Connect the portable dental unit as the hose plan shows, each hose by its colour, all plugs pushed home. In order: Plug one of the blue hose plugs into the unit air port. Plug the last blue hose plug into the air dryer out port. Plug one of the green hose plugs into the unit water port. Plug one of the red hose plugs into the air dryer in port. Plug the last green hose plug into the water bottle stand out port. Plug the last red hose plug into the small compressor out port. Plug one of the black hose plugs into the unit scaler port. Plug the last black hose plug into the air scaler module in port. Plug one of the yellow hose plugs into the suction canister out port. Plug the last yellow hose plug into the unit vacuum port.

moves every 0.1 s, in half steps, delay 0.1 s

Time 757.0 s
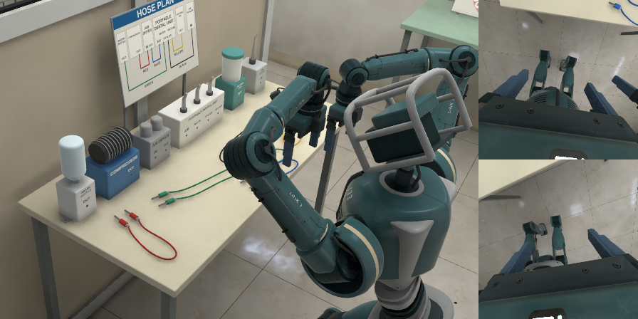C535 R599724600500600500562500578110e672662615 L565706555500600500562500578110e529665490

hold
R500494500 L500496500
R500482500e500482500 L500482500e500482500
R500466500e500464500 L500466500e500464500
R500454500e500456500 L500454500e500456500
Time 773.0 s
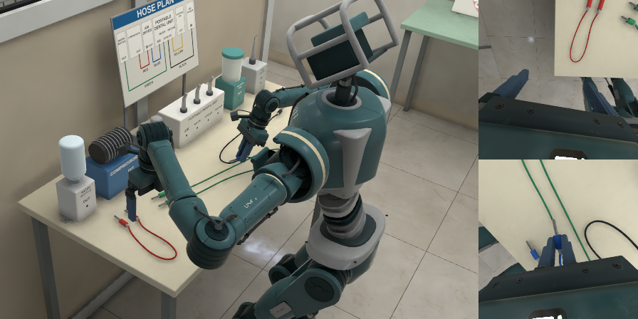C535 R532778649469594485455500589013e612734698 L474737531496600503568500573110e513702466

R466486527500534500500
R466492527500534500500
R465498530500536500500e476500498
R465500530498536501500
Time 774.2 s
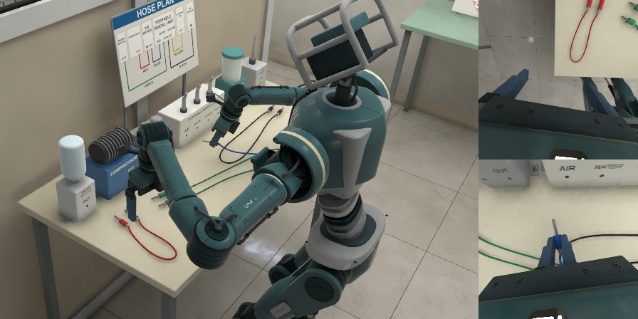C535 R508778668467594512534500594013e595738693 L474737531496600503568500573110e513702466

R456524535500528500500
R464522529500520500500
R474516522501514502500
R485510513501508502500
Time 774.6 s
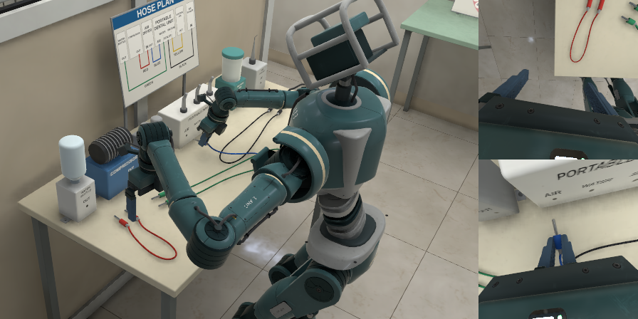C535 R499783675470594518552500586013e587740689 L474737531496600503568500573110e513702466

hold
hold
hold
R500500500
R498500501
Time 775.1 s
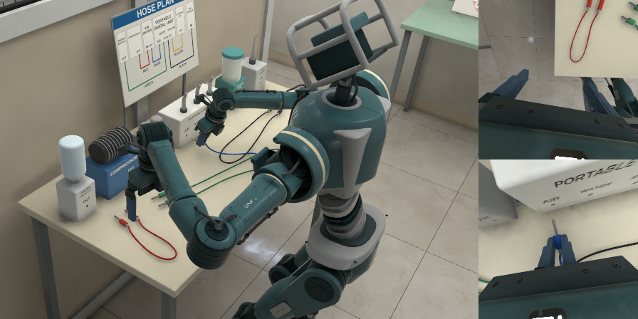C535 R498784676470593519554500584013e586741688 L474737531496600503568500573110e513702466

R495500506501500502500
R489500513502498503500
R489500515502498506500
R489500515
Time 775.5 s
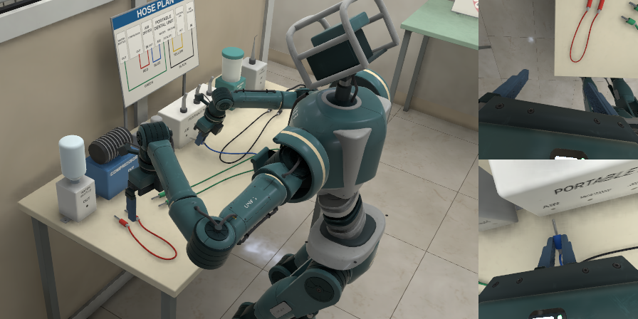C535 R496784679467592520553500585013e586741689 L474737531496600503568500573110e513702466

R488502511501500502500
R486500508
R486500508
R487500509
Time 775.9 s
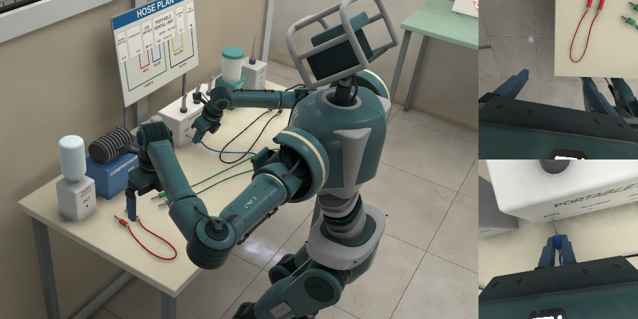C535 R494784681467592520553500585013e585740688 L474737531496600503568500573110e513702466

R484500512
R478500514
R476500515
R471502518
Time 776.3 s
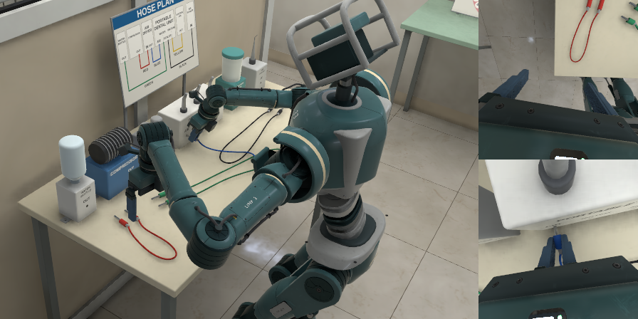C535 R490784683467592520553500585013e582740687 L474737531496600503568500573110e513702466

R470502520
R465502523
R476502515
R479502512
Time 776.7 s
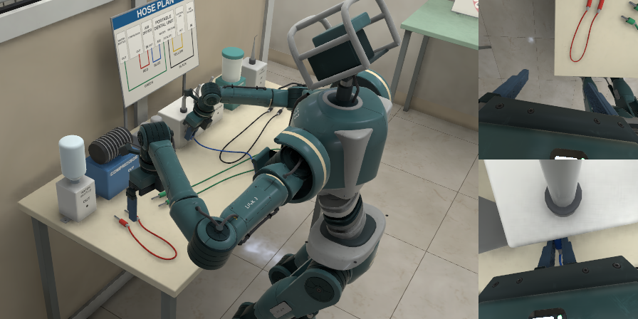C535 R487784685469593520553500585013e578738685 L475737530496600503569501573110e513702466

R492502506e507496507
R502502499
R503502498
hold
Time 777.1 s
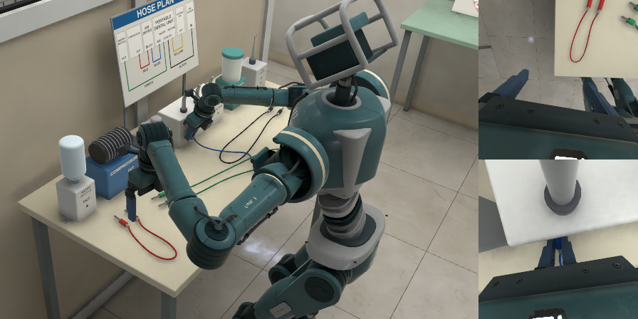C535 R487784685467592521553500585013e579738687 L474737531496600503568500573110e513702466

hold
hold
R502500499500498500517 L504502505500496500460
R503498498 L509506513501490502460
R506490495500500500500 L518510524501482502460
